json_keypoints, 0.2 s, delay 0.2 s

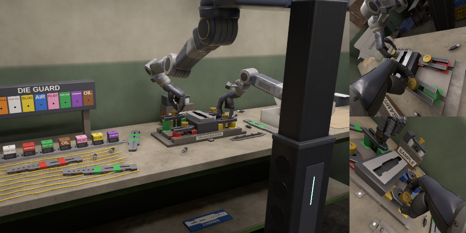R 453 -121 100, 0 0 -100, 98 18 0, 38, tips 15 20 124, 24 74 126, 7 73 125, -10 41 65, -22 39 59. L 560 98 124, -1 -2 -100, 62 79 -2, 0, tips 6 -53 117, 30 -56 126, 8 -56 126, -11 -43 56, -22 -42 51. Base. Camera -778 804 518, 85 -44 -27, -46 -89 1
{"right": {"points": [452.9, -121.4, 220.5, 424.3, -126.5, 100.5, 481.6, -115.7, 100.5], "thumb": [15.3, 19.9, 124.2], "index": [23.8, 73.5, 125.7], "middle": [6.9, 72.9, 125.2], "ring": [-10.0, 40.5, 65.5], "little": [-21.6, 39.2, 59.1]}, "left": {"points": [560.6, 99.7, 243.8, 566.0, 105.6, 123.6, 553.7, 89.9, 124.0], "thumb": [5.8, -52.6, 117.0], "index": [29.8, -56.1, 125.9], "middle": [8.2, -55.8, 126.3], "ring": [-10.5, -43.0, 56.2], "little": [-22.1, -41.9, 51.3]}, "base": [0.0, 0.0, 0.000]}

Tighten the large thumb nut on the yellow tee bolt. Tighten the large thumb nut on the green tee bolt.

{"right": {"points": [454.0, -116.9, 220.9, 425.1, -122.3, 100.9, 482.7, -111.5, 100.9], "thumb": [15.2, 20.0, 124.2], "index": [23.8, 73.4, 125.7], "middle": [6.8, 72.9, 125.2], "ring": [-10.0, 40.4, 64.8], "little": [-21.4, 39.3, 59.1]}, "left": {"points": [561.3, 107.3, 240.9, 566.7, 115.4, 120.9, 554.4, 99.6, 120.9], "thumb": [18.4, -70.4, 108.0], "index": [18.7, -34.5, 116.5], "middle": [4.3, -33.9, 114.4], "ring": [-10.8, -43.3, 56.0], "little": [-21.7, -41.9, 51.3]}, "base": [-0.1, -0.2, 0.000]}
